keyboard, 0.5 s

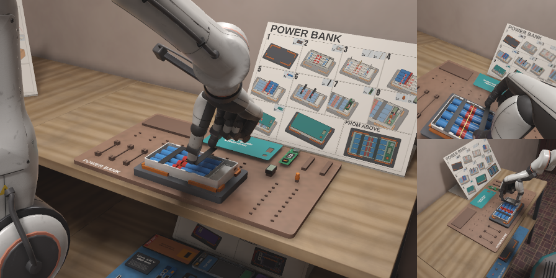R 10 443 900, -26 95 15, 49 0 87, 38, tips 21 25 177, 22 108 178, 9 62 94, -14 59 84, -31 58 76. Camera 527, 2 43 90, 100 -4 0

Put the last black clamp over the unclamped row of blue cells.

> a8 f1 s2 x15
